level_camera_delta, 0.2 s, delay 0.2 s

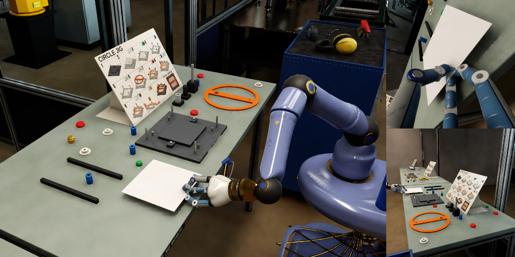R -13 725 809, -84 37 40, 34 93 -16, 0, tips 0 -9 146, 5 4 146, -6 4 146. Base. Camera 747, 0 53 85, 100 0 0

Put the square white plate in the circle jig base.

R500495499501500503500t500512494i484490489m515491489 B500500500
